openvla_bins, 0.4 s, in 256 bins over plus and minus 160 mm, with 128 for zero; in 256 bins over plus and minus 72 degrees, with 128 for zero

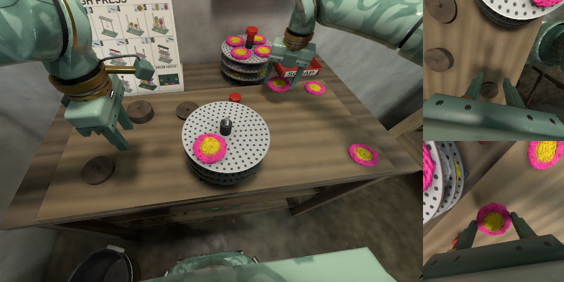R 224 -194 544, 0 55 83, 94 29 -19, 73. L -184 -13 352, 0 56 83, 13 82 -55, 44. Base. Head -7 56. Camera 430, 0 -56 -83

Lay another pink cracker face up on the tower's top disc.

61 149 77 128 103 90 163 128 128 128 128 128 128 101 128 128 128 128 128
